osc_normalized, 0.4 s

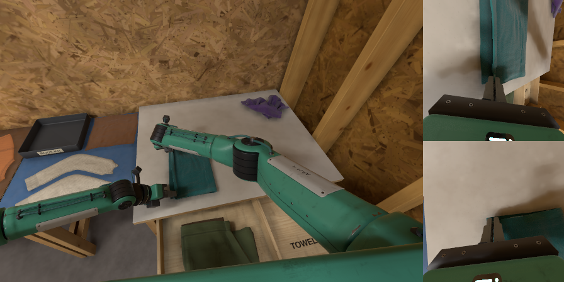R 734 128 156, 47 -2 -88, 8 -99 7, 4. L 481 114 160, 28 -63 -72, -11 -77 63, 3. Base. Head -6 49. Camera 133 -5 866, 65 -7 -75, -10 -99 0

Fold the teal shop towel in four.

[0.000, 0.014, 0.004, -0.001, 0.006, -0.004, 0.41, 0.001, 0.009, 0.010, -0.001, -0.004, 0.003, 0.52, 0.000, 0.000, 0.000, 0.000, 0.000]
